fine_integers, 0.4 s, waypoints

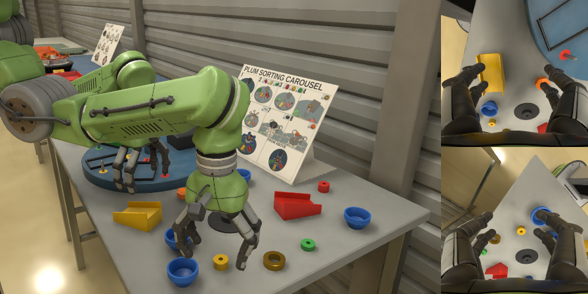R 299 -458 107, 1 1 -100, -65 76 0, 72, tips 18 -44 146, 18 44 146, -18 44 146, -18 -44 147. L 302 -107 86, 0 1 -100, 89 46 1, 100, tips 18 58 147, 18 -58 147, -18 -58 147, -18 58 147. Base. Camera 54 -868 489, 48 79 -39, 85 -52 0
29915,-45791,10712,-10786,29375,119,7186,1842,-4395,14630,1842,4392,14623,-1843,4369,14629,-1842,-4409,14660,30185,-10702,8609,-16320,-26819,-191,10026,1842,5825,14658,1842,-5801,14686,-1842,-5801,14685,-1842,5797,14686,0,0,0

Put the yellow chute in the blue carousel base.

23169,-46167,10227,-8950,30116,14,7240,1842,-4373,14629,1842,4421,14624,-1842,4395,14630,-1842,-4454,14653,26922,-16760,7746,-15253,-27413,-24,10030,1842,5788,14709,1842,-5836,14680,-1842,-5836,14680,-1842,5831,14681,1,2,1
